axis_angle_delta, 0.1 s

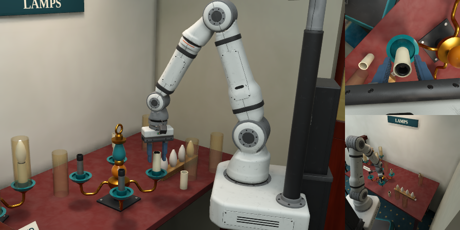R 395 -55 171, 0 0 -100, 87 50 0, 45. Camera 92 1384 809, 16 -94 -30, -98 -18 4

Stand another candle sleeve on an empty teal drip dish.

position: 0.1 -0.2 0.4; rotation: -0.60 -0.37 0.71 0.4
